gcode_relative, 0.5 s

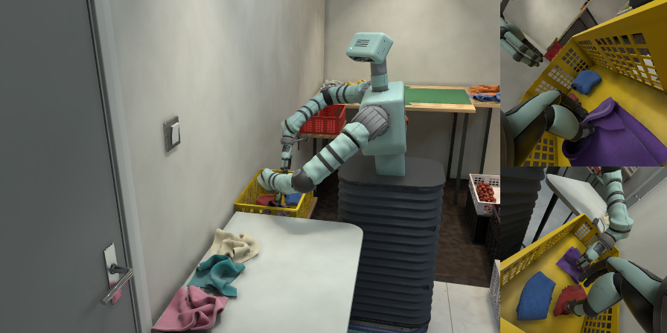R 440 -114 173, -1 -10 -100, 10 99 -10, 35, tips 13 16 105, 18 63 105, 3 63 105. L 451 39 55, 0 -4 -100, 0 100 -4, 4, tips 13 -31 105, 18 -47 105, 4 -48 106. Base. Camera -24 1922 997, 28 -89 -36, -96 -29 -3

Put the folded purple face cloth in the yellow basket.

T1 G91 G1 X-0.1 Y0.4 Z0.5 A0.0 B0.0 C0.0 S35.1
T2 G91 G1 X-1.0 Y-4.5 Z-4.6 A0.0 B0.0 C0.0 S0.0
